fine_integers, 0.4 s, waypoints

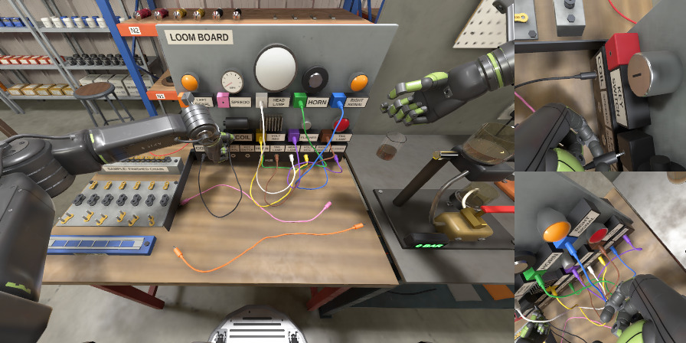R 476 -264 349, 4 96 -27, 50 -25 -83, 11, tips 17 28 106, 18 65 108, 6 43 75, -10 41 66, -22 39 60. L 613 91 129, 64 -59 -49, 0 -64 77, 1, tips 18 -35 107, 18 -56 108, 7 -45 63, -11 -43 56, -22 -42 51. Base. Head 0 47. Camera 103 -2 541, 68 0 -73, 0 -100 0
47580,-26439,34945,-18067,-4516,-4055,1115,1713,2824,10616,1767,6538,10769,641,4341,7452,-993,4066,6576,-2160,3927,5952,61288,9087,12919,21568,3649,7723,63,1849,-3476,10674,1848,-5598,10811,683,-4480,6273,-1064,-4299,5551,-2203,-4217,5079,0,0,0,-3,8215

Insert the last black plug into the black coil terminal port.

47569,-26413,34948,-18067,-4516,-4056,1131,1706,2845,10606,1763,6520,10769,640,4407,7432,-998,4080,6501,-2163,3910,5896,61479,9676,13420,21561,3650,7751,0,1928,-5084,9673,2248,-4098,9811,684,-4480,6285,-1082,-4322,5516,-2199,-4201,5122,12,2,0,19,8215
